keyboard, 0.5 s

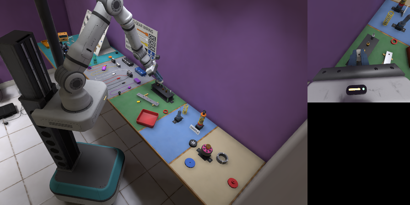R 95 735 1044, 65 74 -14, -20 0 -98, 12. Base. Camera 853, 4 67 74, 100 -7 0

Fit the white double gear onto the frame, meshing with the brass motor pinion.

> d3 f8 s1 q1 x4
